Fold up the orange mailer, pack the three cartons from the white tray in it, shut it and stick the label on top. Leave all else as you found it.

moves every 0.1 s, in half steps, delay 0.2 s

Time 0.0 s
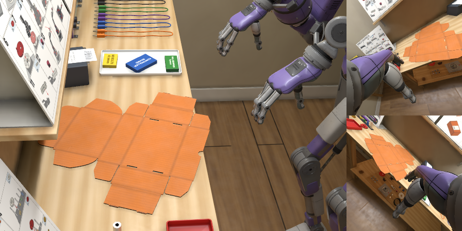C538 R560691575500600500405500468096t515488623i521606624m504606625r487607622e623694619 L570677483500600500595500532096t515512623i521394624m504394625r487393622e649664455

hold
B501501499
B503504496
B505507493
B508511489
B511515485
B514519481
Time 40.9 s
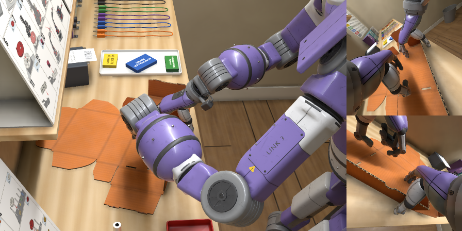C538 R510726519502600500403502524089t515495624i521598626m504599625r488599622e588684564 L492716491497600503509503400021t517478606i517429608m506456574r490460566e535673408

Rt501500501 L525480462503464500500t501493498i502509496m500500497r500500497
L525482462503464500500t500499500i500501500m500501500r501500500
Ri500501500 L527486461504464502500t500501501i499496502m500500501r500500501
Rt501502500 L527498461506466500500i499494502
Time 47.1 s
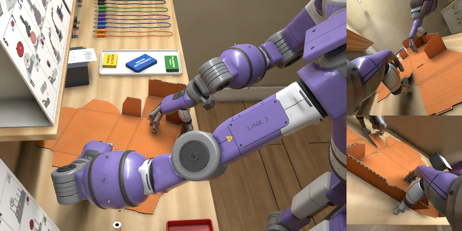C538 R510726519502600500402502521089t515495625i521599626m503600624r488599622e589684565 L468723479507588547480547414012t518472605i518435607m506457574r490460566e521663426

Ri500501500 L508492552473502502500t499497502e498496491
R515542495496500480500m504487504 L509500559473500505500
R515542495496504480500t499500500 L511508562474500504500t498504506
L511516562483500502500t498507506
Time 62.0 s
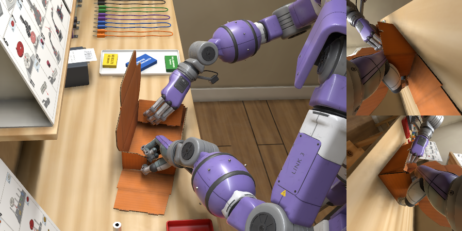C538 R497722532434575505485493401038t515523624i521576625m504575625r488573621e596671584 L489727484421561500493491401000t518460606i519446607m507455563r490457556e555678394

R499508511510500512500t500504499i500494499m500497499r500497500
R499504511508500509500t500505499i500492499m500496500r500497500
R498502507t500506499i500490499r500497500
R498500507503502503500i500490499m500497500
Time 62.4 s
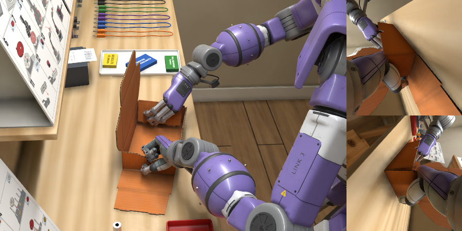C538 R496724534427568510485499401031t515528623i521576626m504572625r488569621e598672584 L489727483421561500493491401000t518460606i519446607m507455563r490457556e555678394

Rt501506499i500489498m500496499r500498500
R498500504500500500500t501506499i500488498m500495499r500498500
Rt501507498i500487498m500495499
Rt501508498i500487498m500495499r500498500
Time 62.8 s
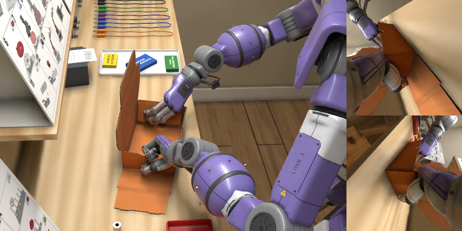C538 R496723534426566511485500401025t516533623i521574626m504570625r488566621e599673583 L489727484421561500493491401000t518460606i519446607m507455563r490457556e555679395

Rt501510497i499486497m500495499r500498500
Rt501511497i499486497m500494499
R498500504501500504500t501513496i499485497
R495500504501500507500t501514495i500485496m500494498r500499500
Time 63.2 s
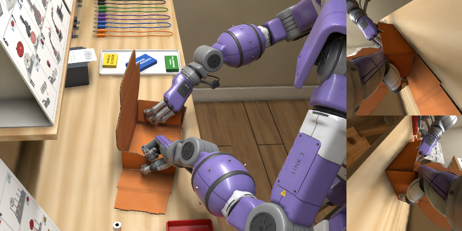C538 R496723534426566511485500401022t515534623i521572626m504568625r488564621e598673583 L489727484421561500493491401000t518460606i519446607m507455563r490457556e555679395

R498500504491500502500t502515495i500484496m500493498r500498500
R500498506478500496500t502516494i499484496m500492497
R500498506472500495500t503516494i499484496r500497499 Lt500482485i503516490
R500498506473500500500t503518493r500496499
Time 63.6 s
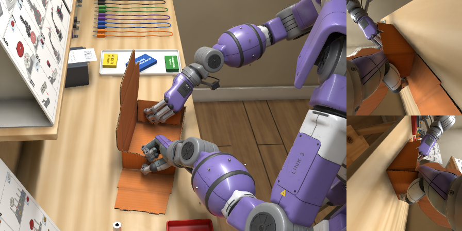C538 R496723535424565508486496401019t515535622i522570625m504567625r488563622e599672584 L489727484421561500493491401000t518460606i519446607m507455563r490457556e555679395

R498498504480500501500t504519493i499485496m500492497
Rt505520492m500491497r500495498
hold
R497498503498502501500t506522491i499485496m500491497r500493498
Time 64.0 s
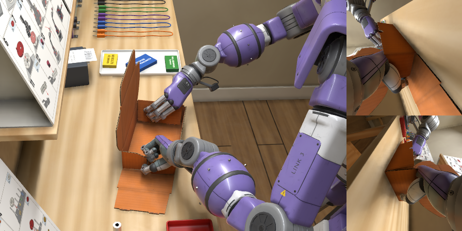C538 R496724535425566497486480403016t513535622i521567625m504566625r488564622e599671585 L489727484421561500493491401000t518460606i519446607m507455563r490457556e555679395

Rt506523490i499485495r501494498
R498496501
R498500501506500500500t506522491r501493498
R498504501517502501500t506517494i500489497m500492497r500494498e480472520
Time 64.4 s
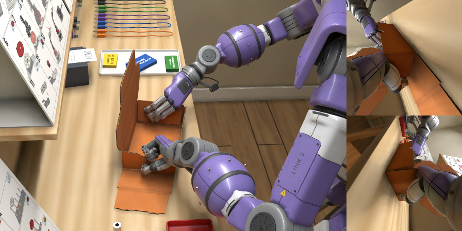C538 R496724535425566498486480403015t514536622i521566625m504566625r488564622e599672584 L489727484421561500493491401000t518460606i519446607m507455563r490457556e555679395

R500508500527500503500t506513496i500491498m500494498r500495498
R500512497530500503500t505510497i500493498m500495498
R502518499524502503500t504508498m500496499
R503526503515502502500t504506498i499495499m500497499r500498500
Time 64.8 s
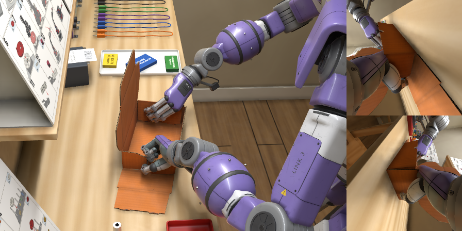C538 R496724535424565507486494401013t515537622i521565625m504564625r488562621e596667587 L489727484421561500493491401000t518460606i519446607m507455563r490457556e555678395

R504530505508500503500t504507498
R504532505505500503500t501506499i500495499m500498500r500501501
R503526503502500506500r500500501
R499510498498498510500i500496499m500498500
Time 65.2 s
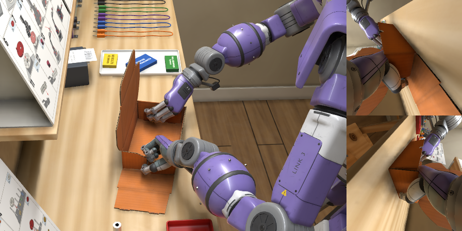C538 R496725536424563514485503401009t516537622i520561624m504561624r488560621e597670585 L489727484421561500493491401000t518460606i519446607m507455563r490457556e555678395

R497508500r500499500
R498516501502496509500i500496499r500498499
R501526504t500506498
R502532506505498503500m500498499
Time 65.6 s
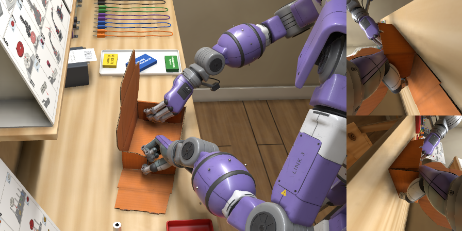C538 R496725536424563514484502401007t516538623i521559624m504560624r488560622e597671585 L489727484421561500493491401000t518460606i519446607m507455563r490457556e555678395

R502534506504496502500
hold
Rm500499500
hold
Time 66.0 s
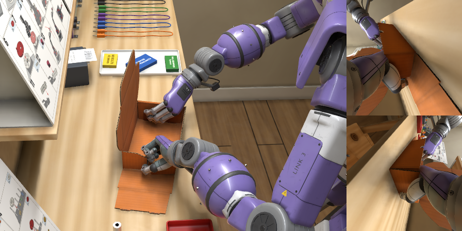C538 R496725536425564515484504401006t515538622i521559624m504559624r488559621e597671584 L489727483421561500493491401000t518460606i519446607m507455563r490457556e555678395

hold
R500508500497496505500t502514495i500492498m501496499r500499500
R499490496490496504500t504525489i499486495m501493497r500497499
R498486494481496503500t505528486i499484493m501491496r500496499e491474521
R500486497473496500500t504529485i499484493m500491496e487468525
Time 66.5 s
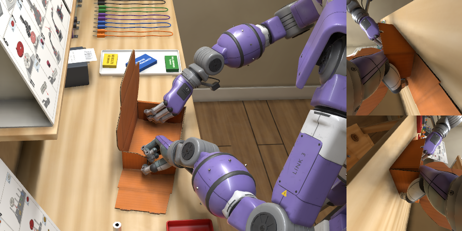C538 R496725536426565515483504401006t514539622i521559624m504560625r488560621e597671585 L489727484421561500493491401000t518460606i519446607m507455563r490457556e555678395

R502494499470498502500t504526487i499486494m500492497e498484513
R502496499473498505500t504530485i499486494r501494498
R502494499481498506500t505530485m500491496
R500494497490498504500r501492497
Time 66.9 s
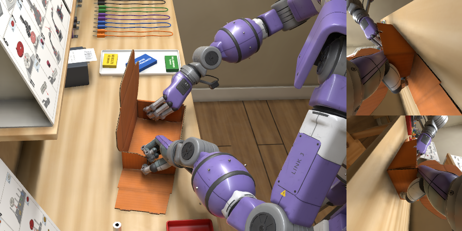C538 R496724536426568504484488402004t514539623i521556624m504559625r487561622e595666588 L489727484421561500493491401000t518460606i519446607m507455563r490457556e555678394

hold
hold
R502502496510498502500
R502506496522498504500t505524489i501491497m501493497r500492497
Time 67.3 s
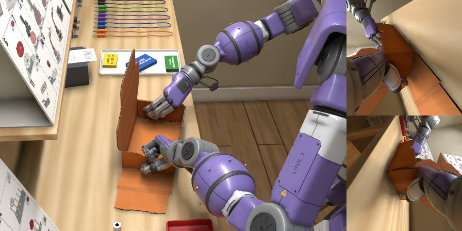C538 R496724536426567499484481403004t513538623i520556624m504559625r488562622e597668587 L489726484421561500493491401000t518460606i519446607m507455563r490457556e556678394

R502506493525498505500t504519492i501493498m501494497r500494498
R503506492524500506500t503516494i500494498m500495498
R503514495521500506500t501513495i499495498m500496498r501496499
R504522502512500505500t500512496i499496499
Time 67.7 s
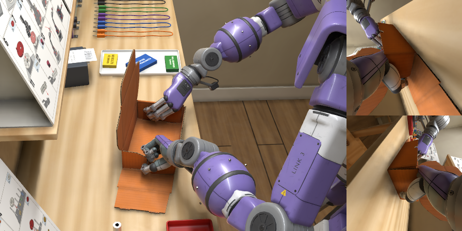C538 R496724536425566507486494401004t515539623i521557624m504559625r487560622e593664590 L489726484421561500493491401000t518460606i519446607m507455563r490457556e556678395

R504526505508500506500t500510496m500497499r500498499
R505530506i500497499m500498499
R503524503504500507500t501508497i500495498
R498508501501500510500i500496498r500499500
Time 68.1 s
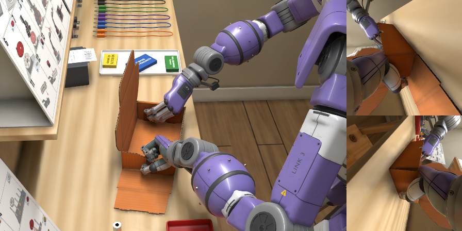C538 R496725535424564513486502401005t515538623i520558625m504559625r488559621e595667587 L489727483421561500493491401000t518460606i519446607m507455563r490457556e555678395

R498506501499500511500 Lt502482486
R500516503504500510500t501508498i500496499
R502526506505500506500r500498499
R502532506505500503500
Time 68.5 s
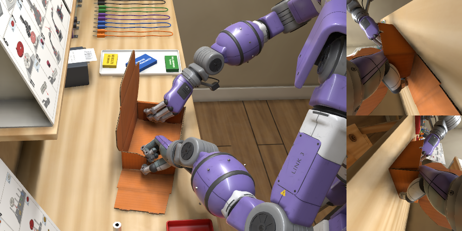C538 R496725535424564512485501401006t516538623i521558624m504559625r487559622e595668587 L489727484421562500493491401000t518460606i519446607m507455563r490457556e555678394

R502534509505500503500m500497499
hold
Rr501499500
hold
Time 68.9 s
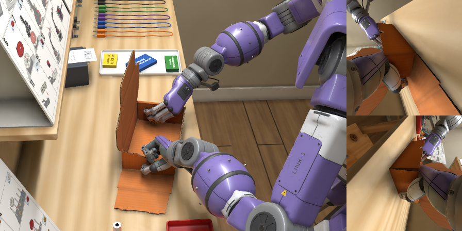C538 R496725535424564513485503401006t515538623i521558625m504559625r487559621e595668587 L489727483421561500493491401000t518460606i519446607m507455563r490457556e555678395

hold
R497506503500496506500t501505498i500497499m500498499r500499500
R493480498495494504500t500501500i500499500m500499500
R499450496492496494500t500499500i500501500m500501500r500501500
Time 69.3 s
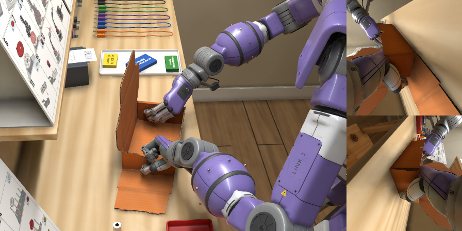C538 R496725535425564514485503401006t515538623i521559625m504559625r488559622e595668587 L489727483421561500493491401000t518460606i519446607m507455563r490457556e555678395

R513424497493498480500t499499500i500502500m500502500r500502500
R526418499495498467500t499499500i500503500m500502500r500502499
R527428506495500464500t500498500i500503500m500503500r500503500
R516458518496500461500t500492500i500507500m500507500r500507500
